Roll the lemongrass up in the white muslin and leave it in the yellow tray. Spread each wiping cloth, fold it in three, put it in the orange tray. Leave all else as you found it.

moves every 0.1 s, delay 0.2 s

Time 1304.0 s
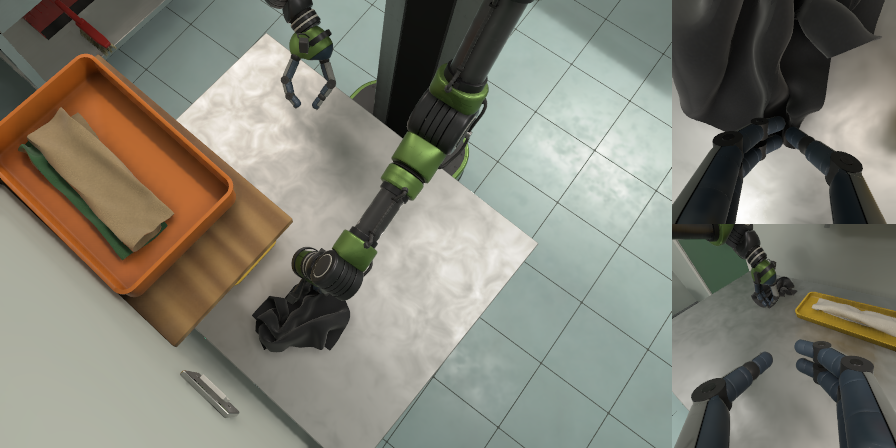C573 R483780405490554417401500512024t500479645i512520646m488520647e517730524 L488822316504600497421505561000t500510646i512493647m488493647e548739374

L503502500t500494497i500506497
Lt500483492i500514493m500513494
Lt500475486i500520489m500520489
Lt500472484i500523488m500522488
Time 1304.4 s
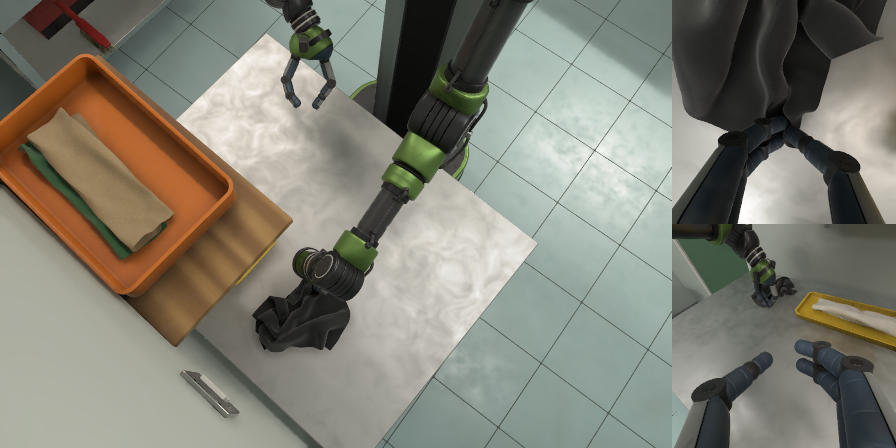C573 R483780405490554417401500512024t500479645i512520646m488520647e517730524 L488822316504600496421505561000t500510646i512495648m488495647e548739374

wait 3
L501501501
L501500501
L501499501
L501498501
L501494502
L501490502
L501487502
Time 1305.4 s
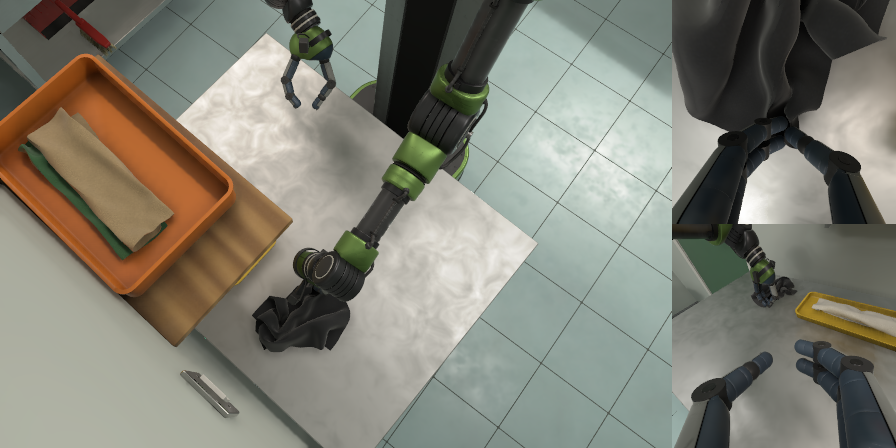C573 R483780405490554417401500512024t500479645i512520646m488520647e517730524 L489822316504600497421506561000t500510646i512495648m488495647e548739374

L502486502
L502485502
L502485502i500515491
L501488502
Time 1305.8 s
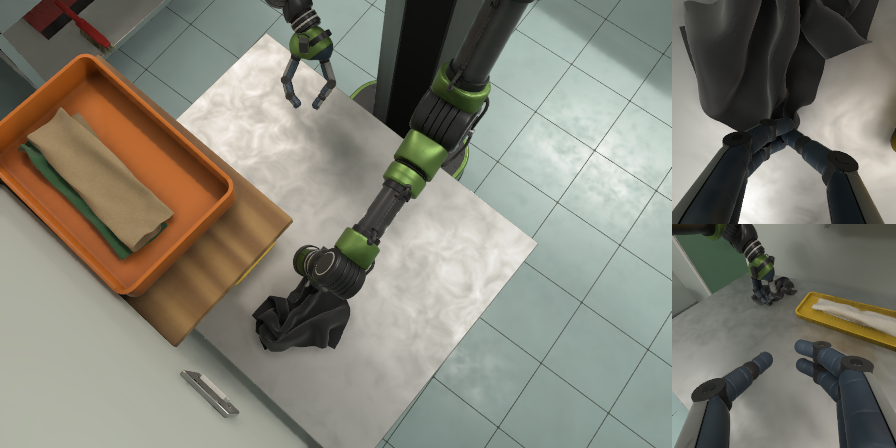C573 R483780405490554417401500512024t500479645i512520646m488520647e517730524 L489817316504600496421506561000t500506645i512502645m488496646e549740376

L501492502
L501495501
hold
hold
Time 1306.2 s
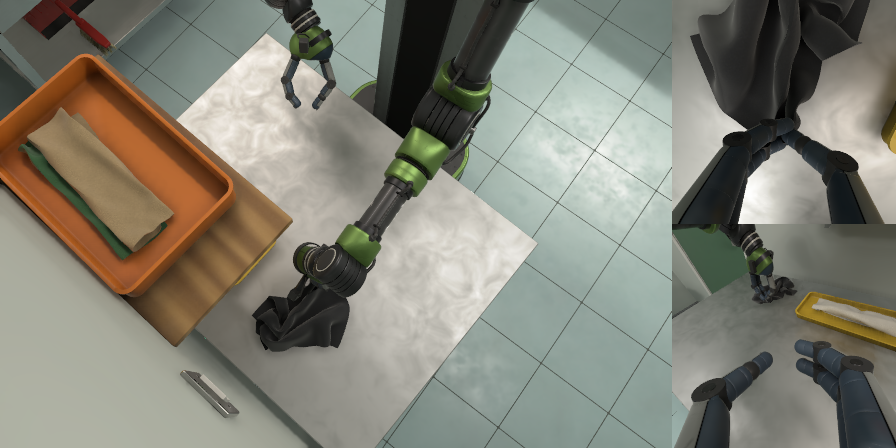C573 R483780405490554417401500512024t500479645i512520646m488520647e517730524 L489814316504600496421506561000t500506645i512502645m488496646e550740377

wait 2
R501497501 L500497501
R501491501e500492500 L500491501e500491500
R501482501e500483500 L500482501e500483500
R500474501e500476500 L501473501e500476500
